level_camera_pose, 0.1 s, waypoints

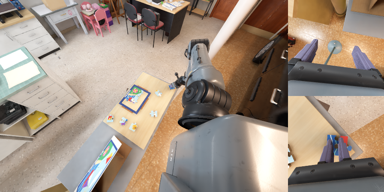R 303 866 599, -18 91 38, 90 -1 43, 17. L -204 690 -444, -26 96 -5, 52 18 84, 94. Base. Head -73 61. Camera 902, 0 88 48, 100 0 0
R576716400482591538590499543017 L449672139474596495552518584094 B500500500 E500500

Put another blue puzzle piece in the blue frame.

R576716400482590538590500543000 B501500500 E502500
